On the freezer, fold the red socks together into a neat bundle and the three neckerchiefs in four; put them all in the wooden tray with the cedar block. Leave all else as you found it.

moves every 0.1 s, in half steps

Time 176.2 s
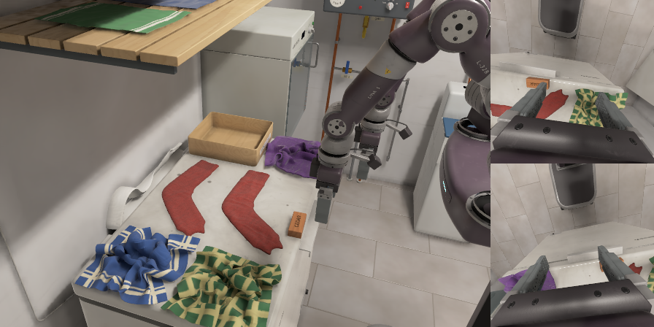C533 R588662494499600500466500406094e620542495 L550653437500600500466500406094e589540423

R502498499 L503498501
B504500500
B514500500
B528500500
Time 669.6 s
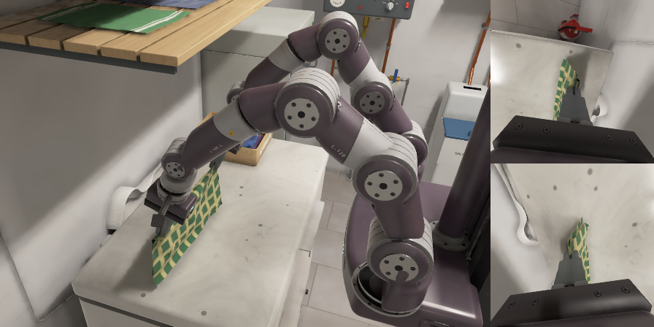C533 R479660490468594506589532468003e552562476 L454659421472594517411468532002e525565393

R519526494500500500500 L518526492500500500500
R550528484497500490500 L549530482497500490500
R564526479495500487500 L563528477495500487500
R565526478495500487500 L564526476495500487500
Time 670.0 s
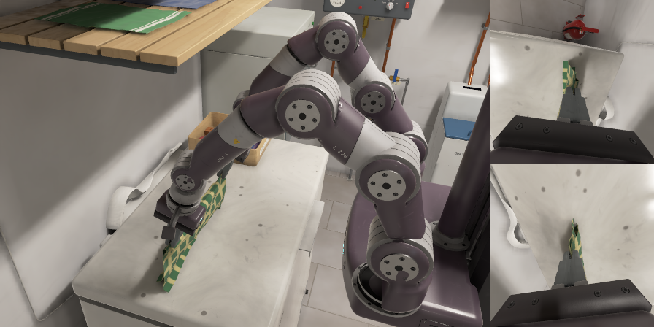C533 R487666488472596505590528467003e552561476 L462666419476596516410472533002e526565393

R563528477495500487500 L563526477495500487500
R559528479495500487500 L559528479495500487500
R554532482496500489500 L556534481495500487500
R550538484497500490500 L552538483496500489500
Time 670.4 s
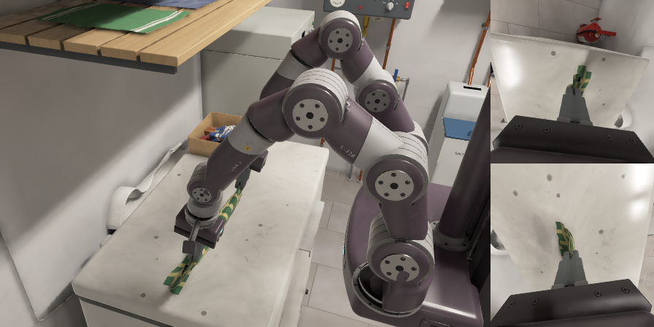C533 R500673483481598501592519466003e553561475 L474673414485598512408482534002e528565392

R549542485497500490500 L546540484497500490500
R546542484497500490500 L543542483497500490500
R542540486497500490500 L543542483497500490500
R541538487497500490500 L542540486496500493500
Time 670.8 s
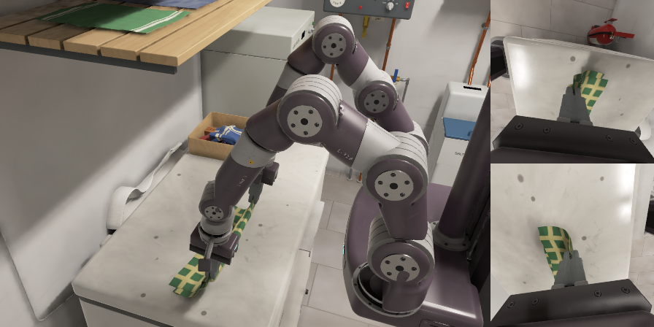C533 R509682479488599499593511466003e549564475 L484682410492599510406489534002e526568393

R541538487498500492500 L541538487496500493500
R541538487498500492500 L538536486498500492500
R536534487498500492500 L536534487498500492500
R534532488498500492500 L536534487496500493500
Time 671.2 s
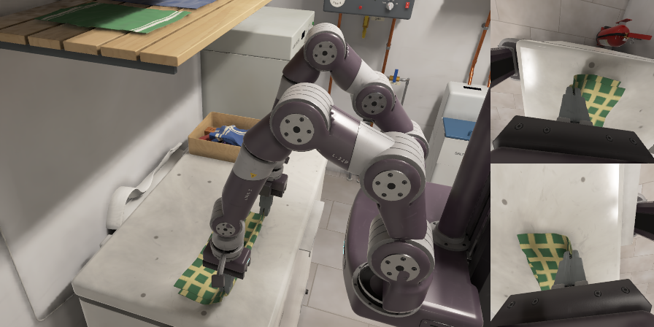C533 R516690477493600497594505466003e545568475 L491690408497600508406495534002e523572393

R535530490497500495500 L534530488496500493500
R534528491497500495500 L533528489497500495500
R532526492499500494500 L531524490497500495500
R529522491499500494500 L526520490499500494500
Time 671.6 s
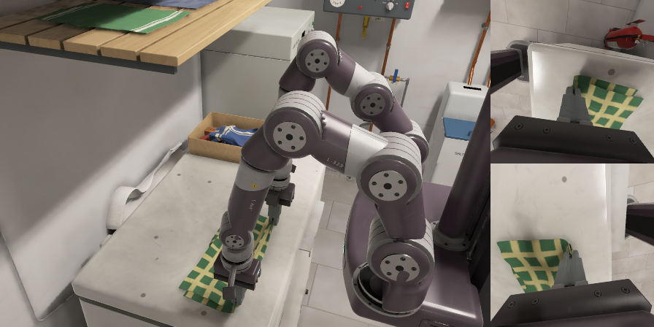C533 R524698474499600495594500466003e541572475 L499698405503600506406501534002e521575394

R518512495 L517512493
R506504499
hold
hold
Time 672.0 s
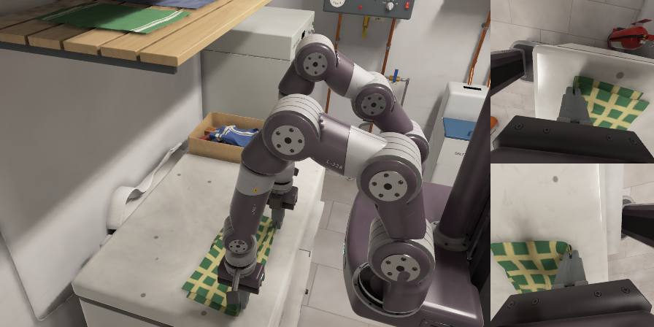C533 R526699473500600495594498466003e541574475 L501699404504600506406502534002e521576394

R505500497498500501509 L504500498498500501510
R509498495498500501519 L507500496500500500520
R511498496499500498500 L510500497
R513500495498500496506 L513500495499500498506
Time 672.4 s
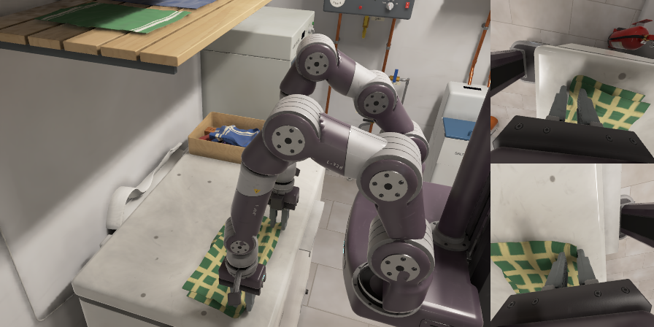C533 R527699472500600494594497466022e541574474 L502699404505600506406502534022e521576394

R518502495498500496500 L518502495498500496500
R518502495500500496500 L518502495497500495500
R519504494500500496500 L519502494
R521504493498500496500 L519502494498500496500
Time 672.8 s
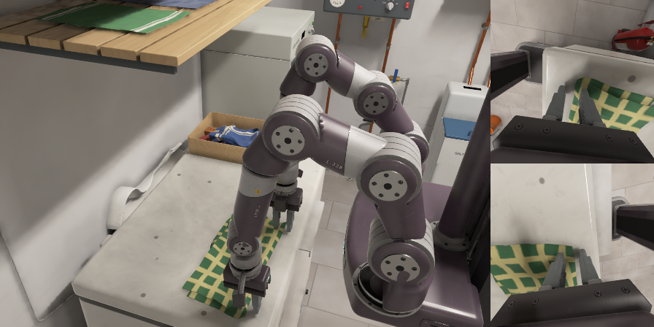C533 R531700471504600493594494466028e541574474 L506700402507600504406506534028e521576394

R521500493498500496500 L519500494500500496500
R519496494498500496500 L519496494500500496500
R513486495 L513486495
R510478497499500498500 L507478496
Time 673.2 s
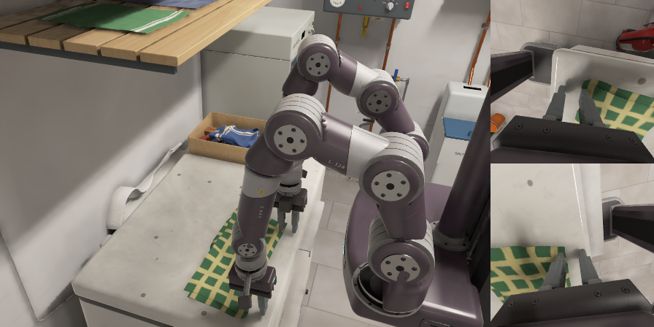C533 R534699470506599492594492466028e543573474 L509699401510599504406508534028e522575393

L505484497
R503496501
hold
hold
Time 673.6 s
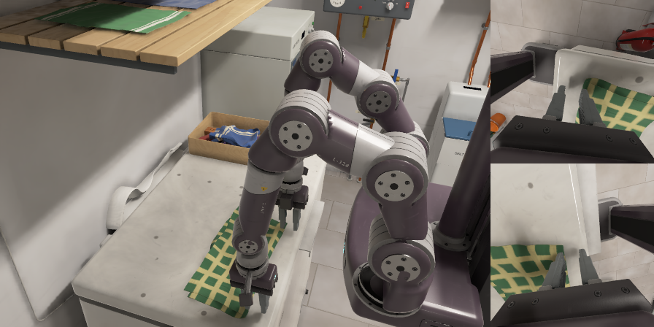C533 R535697470506599491594491466028e543572474 L509697401510599504406508534028e523574393

R502498499
L503498501
R499486498501506502512 L499488503501506502512
R496466500503514501500 L492468507501514506500
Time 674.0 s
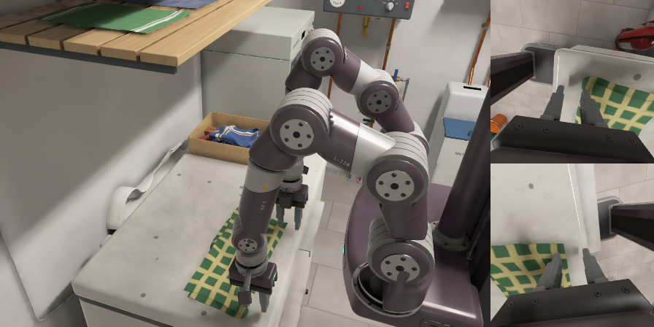C533 R534695470506600492592492463040e544570473 L509696401509599504407507537041e524573393

R494456501503522501515 L488456511503520510500
R494460501503526501500 L486458512505522509500
R490466499503526501500 L483466514504524507515
R489476497503526501500 L480474518502528504500
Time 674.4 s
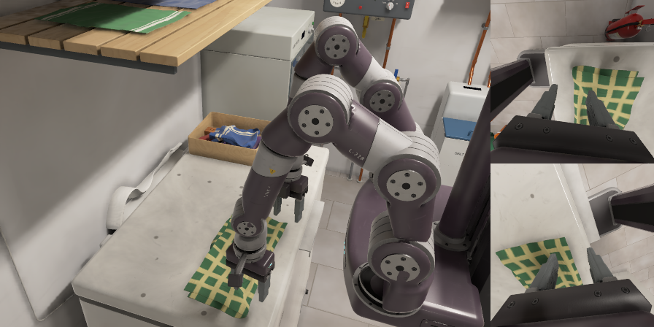C533 R532687470503600493584493446055e550563472 L505687404504600505415501553055e530567392

R488482495502530499500 L476480522501530502500
R486484492502532499500 L472482524500530500500
R487484489503532501500 L473484526500532500500
R488486486503532501500 L472486527500532500500
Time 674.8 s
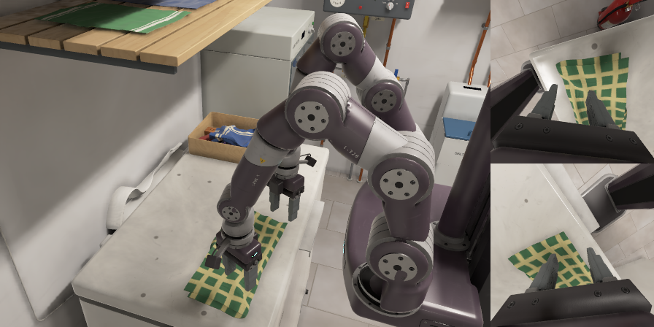C533 R529683468502600494568494427055e552561470 L499684410505600504431501572055e530566394

R488488486503532501500 L471486530502534499500
R487490484501532502500 L469490531502534499500
R487492484500534500507 L469492531500532500507
R489496483502534499500 L472494532501532502500
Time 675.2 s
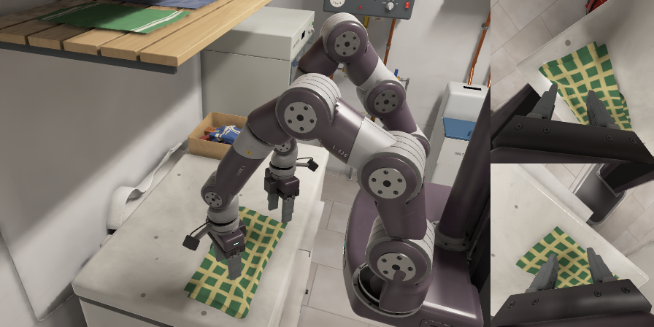C533 R525682464501600495547495412062e553560468 L491682417506600503451501587063e526569398

R488498482503534501500 L474496532501534502500
R489498481502532504500 L477498533500534500500
R489498481502532504500 L477498533500532500500
R489498481501532502500 L480500534503532501500
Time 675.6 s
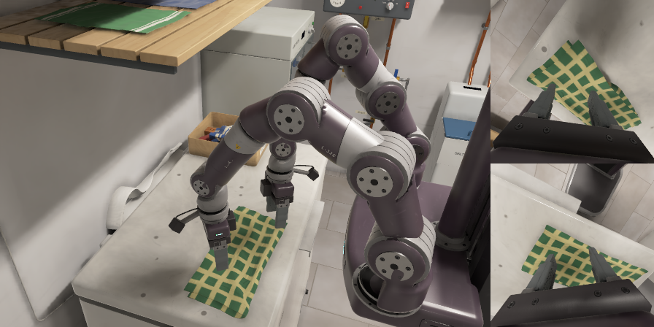C533 R523682460498600497524498403062e553561464 L486682424507600501476501597062e523572402

R489498481501530502500 L481500536503532501500
R491498480501530502500 L482498533501530502500
R492498482501528502500 L483498532500528500500
R494498481502526504500 L486498533500526500500
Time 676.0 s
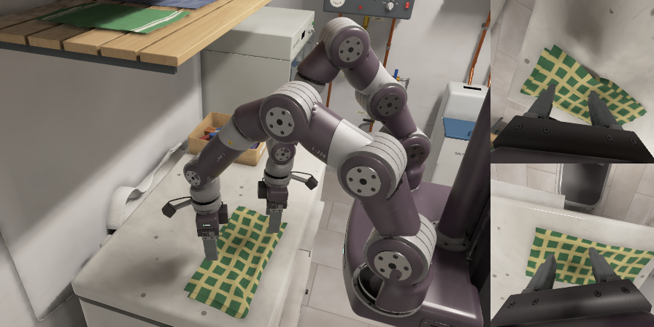C533 R520682456496600499501499400062e553561461 L482682432507600499498501600062e521575407

R494498481502526504500 L487500530501526502500
R494498481501524502500 L489498529501524502500
R495498487501518502500 L492498523500516500500
R499498494 L499500510500508500500
